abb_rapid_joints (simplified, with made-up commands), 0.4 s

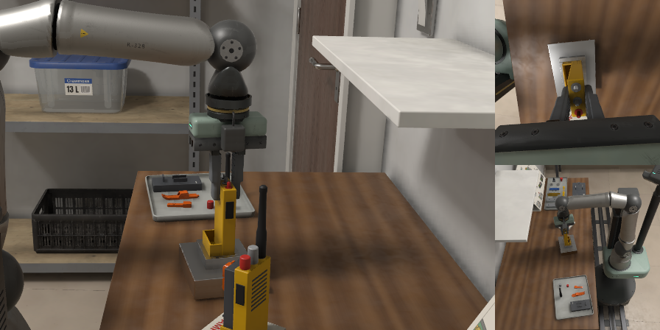R joints 71 -3 -19 98 -1 85 -101, 34 -379 149, 0 1 -100, 19 -98 -1, 20. Torso joints 237. Base. Camera -979 -330 527, 95 -8 -31, -7 -100 3
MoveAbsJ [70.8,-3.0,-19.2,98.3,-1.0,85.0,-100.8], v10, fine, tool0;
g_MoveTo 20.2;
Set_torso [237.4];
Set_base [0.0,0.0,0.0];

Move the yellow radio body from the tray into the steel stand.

MoveAbsJ [70.7,-3.0,-19.3,100.0,-1.0,83.2,-100.8], v30, fine, tool0;
g_MoveTo 0.0;
Set_base [-0.3,0.0,0.0];
